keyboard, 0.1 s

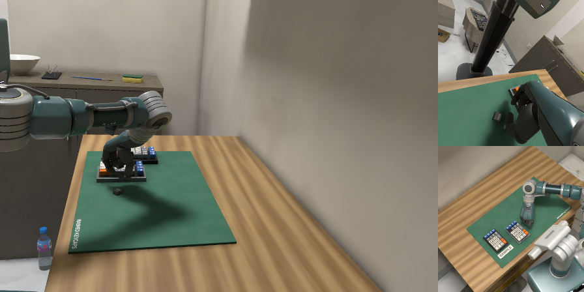R -224 419 933, 0 100 0, -79 0 62, 8, tips 17 31 106, 18 64 108, 6 43 74, -10 40 66, -21 39 60. Base. Camera 463, 3 32 95, 100 -9 0

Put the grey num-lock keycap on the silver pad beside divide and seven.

> d1 f7 s4 q1
